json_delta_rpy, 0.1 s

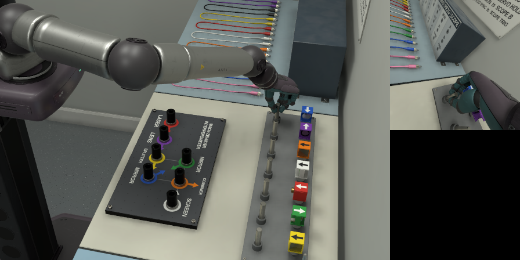R 663 224 60, 4 4 -100, 71 70 5, 3, tips 16 38 124, 24 58 125, 6 54 125, -10 40 57, -21 41 52. Base. Camera 679 -925 915, -16 75 -64, 98 22 0

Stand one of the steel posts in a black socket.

{"arm": {"grip": 0.00}}
